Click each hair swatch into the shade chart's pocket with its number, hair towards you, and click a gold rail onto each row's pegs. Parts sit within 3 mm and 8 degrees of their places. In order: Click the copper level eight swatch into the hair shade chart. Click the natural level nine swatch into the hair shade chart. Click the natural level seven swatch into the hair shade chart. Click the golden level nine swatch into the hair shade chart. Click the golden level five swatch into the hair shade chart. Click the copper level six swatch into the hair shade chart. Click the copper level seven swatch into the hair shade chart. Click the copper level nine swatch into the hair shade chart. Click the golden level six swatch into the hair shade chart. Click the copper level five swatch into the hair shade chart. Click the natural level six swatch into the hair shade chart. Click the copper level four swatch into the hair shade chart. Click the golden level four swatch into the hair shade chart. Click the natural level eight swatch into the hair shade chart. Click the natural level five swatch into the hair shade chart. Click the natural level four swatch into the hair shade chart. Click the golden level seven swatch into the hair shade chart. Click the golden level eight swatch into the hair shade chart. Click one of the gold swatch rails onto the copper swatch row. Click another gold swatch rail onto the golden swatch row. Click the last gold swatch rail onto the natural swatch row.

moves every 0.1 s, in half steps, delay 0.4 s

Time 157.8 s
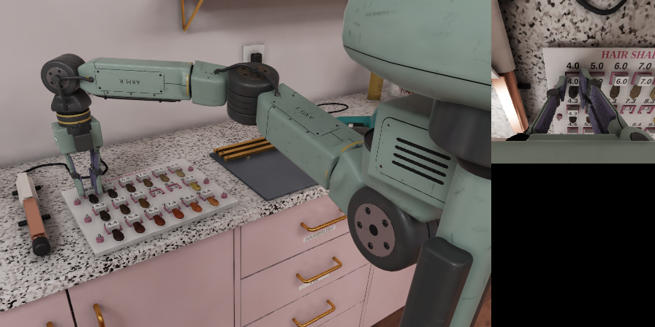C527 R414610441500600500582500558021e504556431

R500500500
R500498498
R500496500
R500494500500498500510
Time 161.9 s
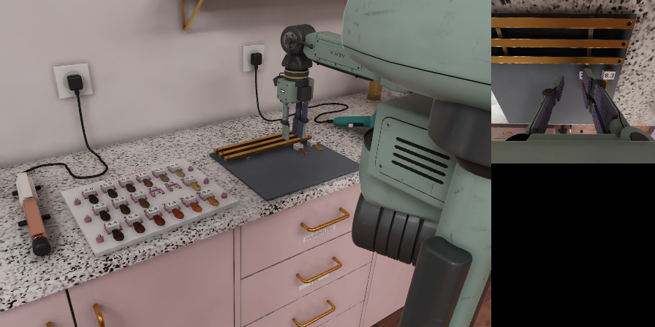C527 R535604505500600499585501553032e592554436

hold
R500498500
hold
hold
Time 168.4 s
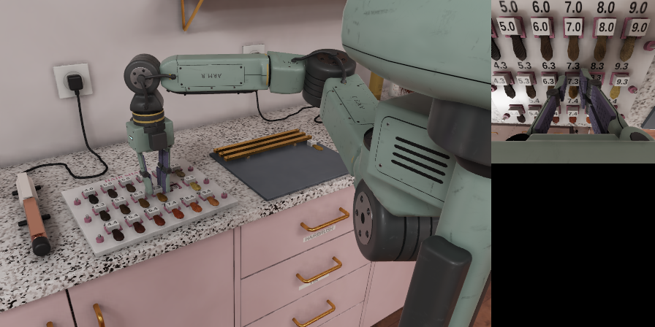C527 R451610443500600499582500558022e541552444

hold
R500484500
R505468503500500500504
R527464518
R552472536500502500500
R570486552
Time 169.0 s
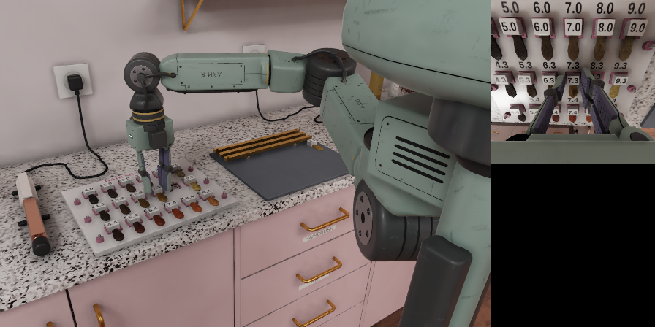C527 R451610443500600499582500558028e541551444

R583494561
R588498564
R590498565500502500500
R590500565
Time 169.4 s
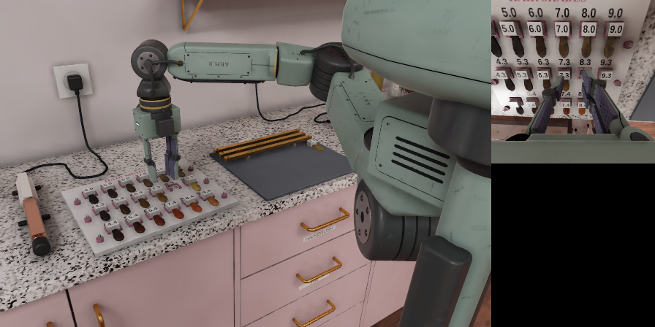C527 R457603447500600500582500557032e547548444

R589502562
R588502564
R590500565500502500500
R590500565
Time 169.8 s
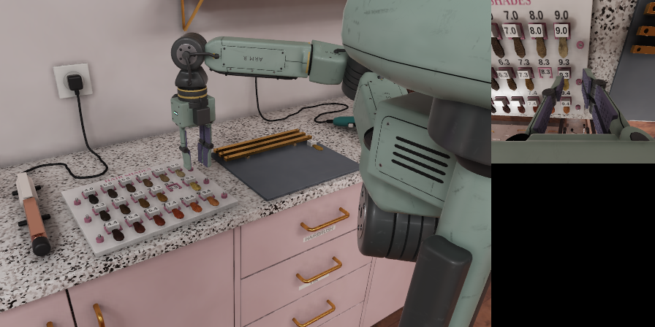C527 R475602460500600500582500557032e563549443

R590500565
R587500562500502498500e544510485
R590500565e540514486
R590500565
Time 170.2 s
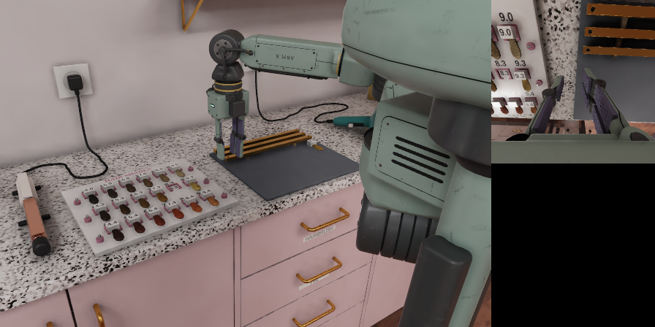C527 R494603473499600500583501556032e577550441

R592500565
R590500565502502500500
R589502562
R588502564500502498500
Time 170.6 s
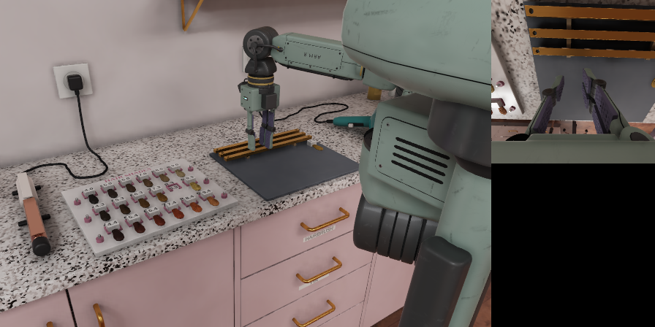C527 R512603487500600499584501555032e587552438

R587506562
R576510556
R560516544502502500500
R535522526
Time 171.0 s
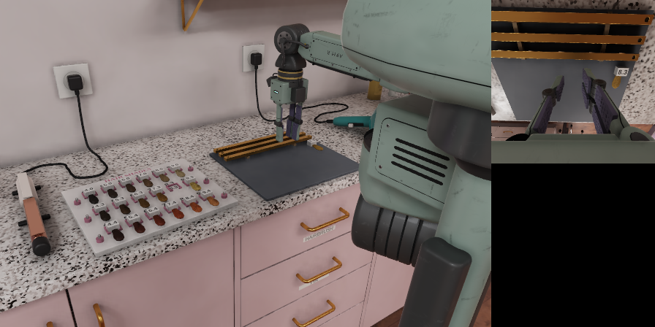C527 R529602499499600500584501554032e593554435

R518524512
R505516505
hold
hold
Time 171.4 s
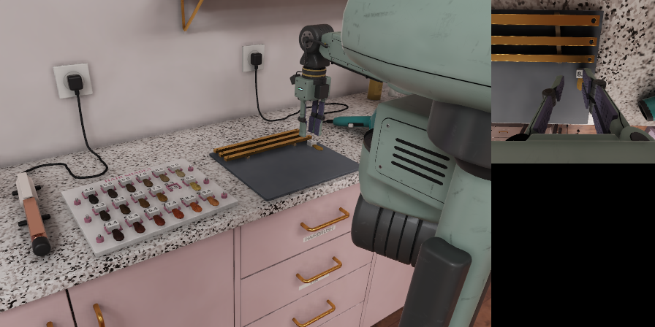C527 R548604511500600499585501553032e594556435

hold
R500510500500502498500
R500520500
R498520500
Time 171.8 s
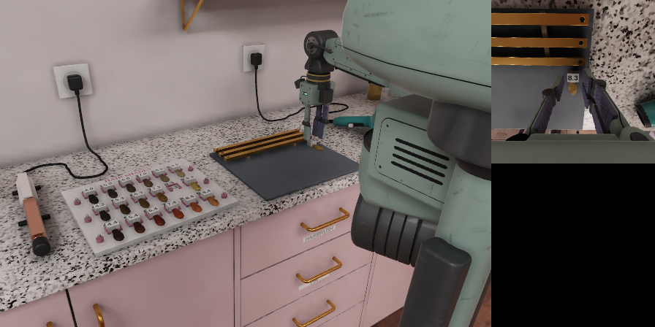C527 R550608513500600500585500553032e594558435

R500512500
hold
hold
R500500498500500500480
